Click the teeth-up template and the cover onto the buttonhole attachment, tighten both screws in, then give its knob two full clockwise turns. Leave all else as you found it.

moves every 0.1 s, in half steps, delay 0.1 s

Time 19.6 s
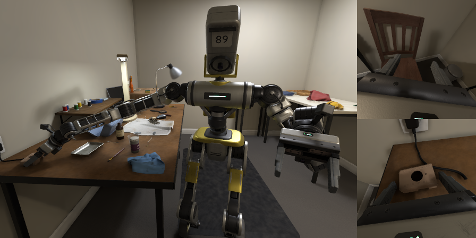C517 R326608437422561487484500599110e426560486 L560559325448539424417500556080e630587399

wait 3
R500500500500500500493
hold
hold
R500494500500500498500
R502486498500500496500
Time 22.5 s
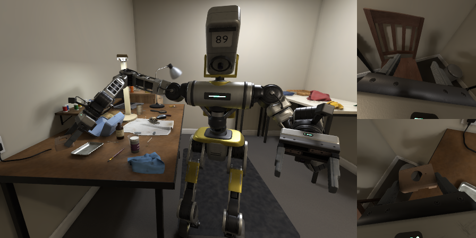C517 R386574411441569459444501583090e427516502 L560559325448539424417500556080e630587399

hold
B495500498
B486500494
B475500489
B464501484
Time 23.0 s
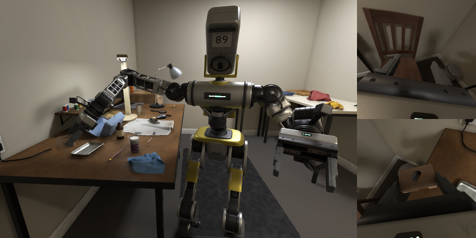C517 R386574414440569460445500583090e428516506 L560559327448539424418500557080e631587401

R500498500 B455501480
R500498502 L500498502 B448501477
B442501474
B437502472
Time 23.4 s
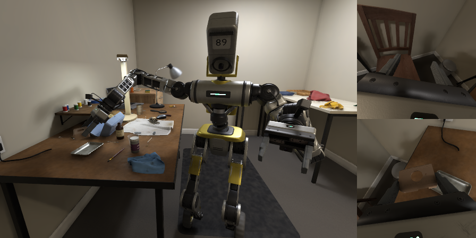C517 R390574442438569463449501586090e436516530 L558559345443539428421500562080e633587414

B434502471
B434502470
B435502470
R500500500 B437501472
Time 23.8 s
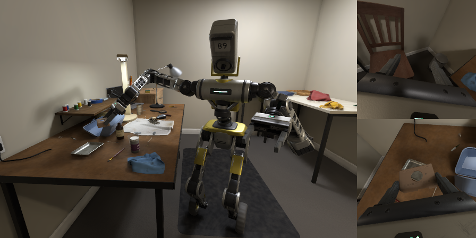C517 R398574483435569469457501590090e453516566 L557559371437539433427500568080e638587433

B441501474
B447501476
B455501480
R500500498 B464501484
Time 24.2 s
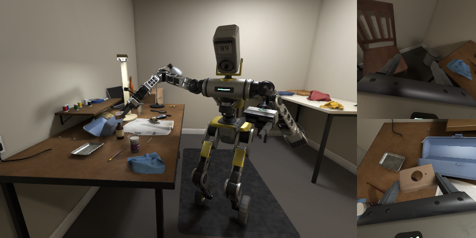C517 R409574520433569474465501594090e470516599 L559559396432539438433500574080e644587450

L500502498 B474501488
B484500492
hold
R498502498
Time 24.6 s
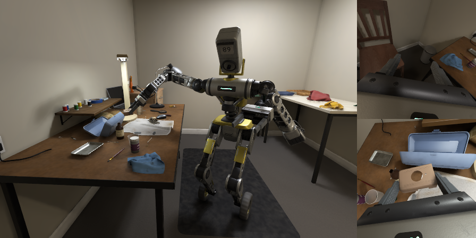C517 R415574537432569477468501595090e480516613 L560559407429539441436500577080e648587458

hold
hold
hold
hold
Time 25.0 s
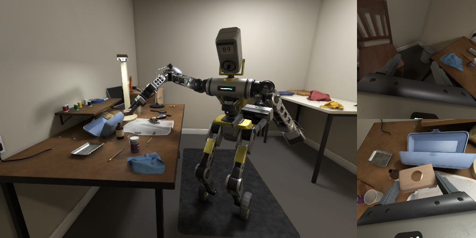C517 R415574536432569477468501595090e479516613 L560559407429539441436500577080e648587458

R504508504500498502500
R510518508500494502500
R518532516498488504500
R524544524496482504500
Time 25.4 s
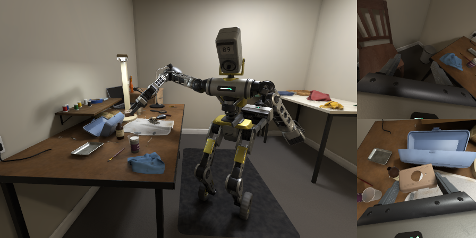C517 R417577538432568475465500594090e480515614 L560559407429539441436500577080e648587458

R532556530496478506500
R536562530498478506500
R528550524498482504500
R518532518500488502500e510514518
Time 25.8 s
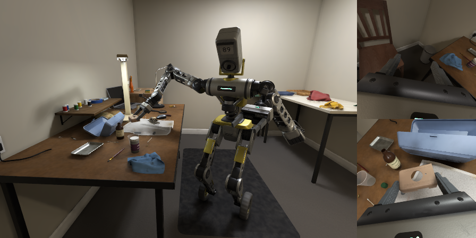C517 R423589544434565462451501587090e484512618 L560559407429539441436500577080e648587458

R514524514500492502500e512526524
R514524512498492502500e514538528
R512524512498492502500e520548536
R512524510500492502500e520554532
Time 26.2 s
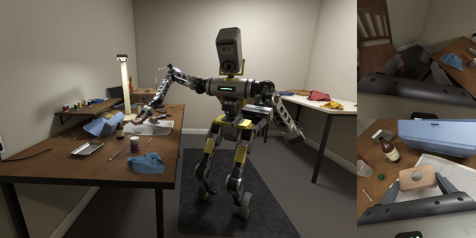C517 R427595547436563457445501584090e487517623 L560559407429539441436500577080e648587458

R512528508500492502500e524558534
R512530510500492502500e524558528
R512530510498492502500e524556526
R510532508498494500500e522552518 Le500498500
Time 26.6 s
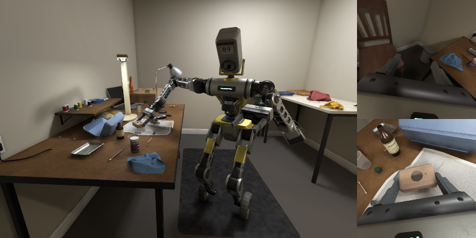C517 R429601549437562453440500580090e492529630 L560559407429539441436500577080e648587458

R506532504e518548512
R504528502500498500500e510534506
R502516500e506524502
R500508500e504508504
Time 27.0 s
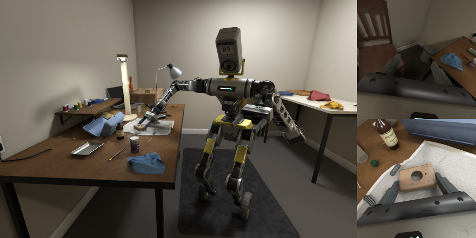C517 R430607550438561451438500578090e496539632 L560559407429539441436500577080e648587459

hold
hold
R502504500
hold
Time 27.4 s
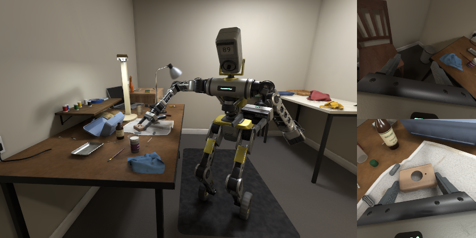C517 R430607550438561451438500579090e497541633 L560559407429539441436500577080e648587458

hold
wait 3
R502502500500500498514
R500500500
R498492500500500500500
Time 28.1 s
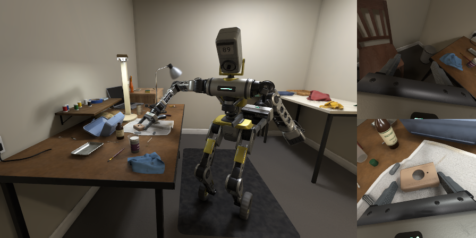C517 R431607550438561451438501579104e497541633 L560559407429539441436500577080e648587458

R500486500
R500474502500502500500
R496464506500506500460
R490450518500512500460
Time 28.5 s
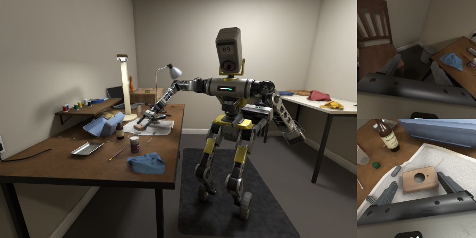C517 R430603550438561452439500579104e497539633 L560559407429539441436500577080e648587458

R484440530500522502460
R480434542500532502472
R474432552498540502500
R470432560500544502500
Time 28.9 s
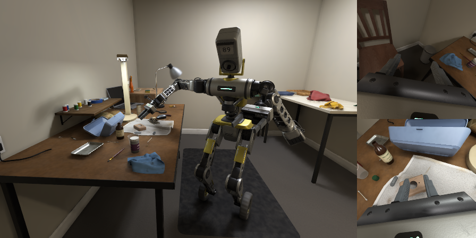C517 R427590558429561465455500589036e501536636 L560559407429539441436500577080e648587458

R470432562500546502500
R476438554500542502500
R480450546500534502500
R486466532500524502500
